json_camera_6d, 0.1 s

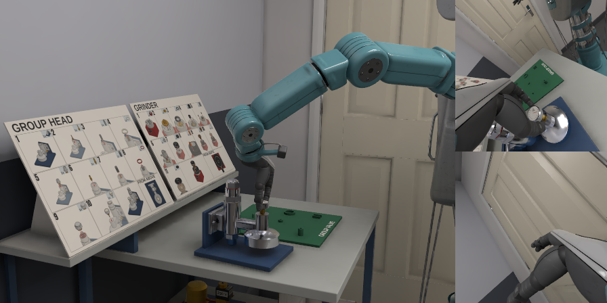R 792 -235 1945, -94 -6 33, 32 -48 82, 96, tips 15 -12 123, 21 106 124, 4 106 125. L 83 120 1226, -1 98 18, -34 17 -93, 24, tips 16 -20 125, 15 -74 125, 7 -44 66. Base. Camera 485, 1 -98 -19
{"right": {"position": [0.792, -0.235, 1.945], "rotation": [-0.113, -0.875, -0.472, 0.317, -0.481, 0.817], "gripper": 0.096, "thumb": [0.015, -0.012, 0.123], "index": [0.021, 0.106, 0.124], "middle": [0.004, 0.106, 0.125]}, "left": {"position": [0.083, 0.120, 1.226], "rotation": [0.941, 0.073, -0.330, -0.338, 0.168, -0.926], "gripper": 0.024, "thumb": [0.016, -0.020, 0.125], "index": [0.015, -0.074, 0.125], "middle": [0.007, -0.044, 0.066]}, "base": [0.000, 0.000, 0.000]}

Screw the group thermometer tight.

{"right": {"position": [0.792, -0.235, 1.946], "rotation": [-0.113, -0.875, -0.472, 0.317, -0.481, 0.817], "gripper": 0.096, "thumb": [0.015, -0.012, 0.123], "index": [0.021, 0.106, 0.124], "middle": [0.004, 0.106, 0.125]}, "left": {"position": [0.082, 0.119, 1.227], "rotation": [0.962, 0.061, -0.265, -0.271, 0.173, -0.947], "gripper": 0.025, "thumb": [0.015, -0.019, 0.125], "index": [0.015, -0.075, 0.125], "middle": [0.007, -0.044, 0.072]}, "base": [0.000, 0.000, 0.000]}
